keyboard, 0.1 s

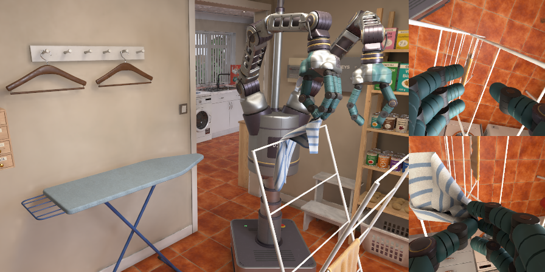R 443 227 1205, 2 97 -25, 70 -19 -69, 0, tips 0 -13 231, 37 -5 230, 0 14 237, -37 0 230. L 716 281 1352, 6 100 -7, 88 -9 -47, 45, tips 0 38 232, 37 -36 235, 0 -36 235, -37 -36 235. Camera 1646, 0 25 97, 100 1 0

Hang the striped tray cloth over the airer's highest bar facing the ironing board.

R> d6 f13 s6 L> f2 e2
